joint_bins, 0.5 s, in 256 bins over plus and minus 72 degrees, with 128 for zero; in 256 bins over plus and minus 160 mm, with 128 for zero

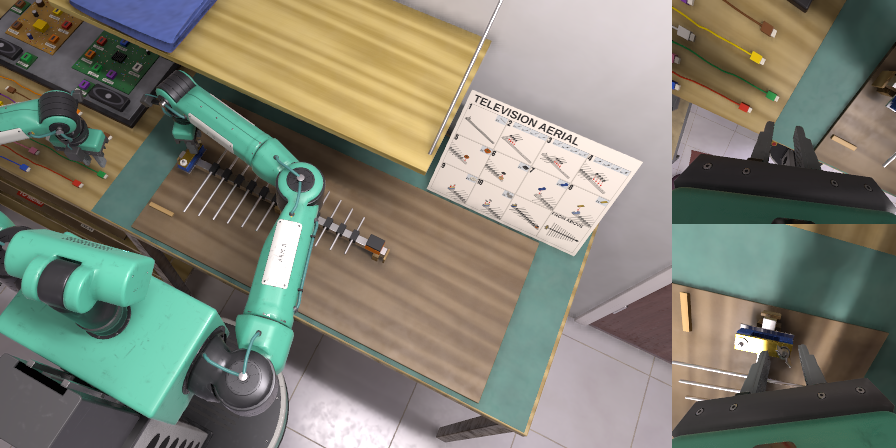R joints 89 -12 -89 68 -91 91 -34, 547 213 93, -1 0 -100, 92 40 -1, 40. L joints 87 87 -81 136 -87 93 -112, 371 384 121, 2 0 -100, 33 -95 1, 28. Torso joints 564. Base. Camera 8 -413 1343, 37 15 -92, 45 -89 4

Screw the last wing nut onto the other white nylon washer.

130 139 132 152 130 132 142 93 128 128 128 128 128 128 128 64 129 128 128 128
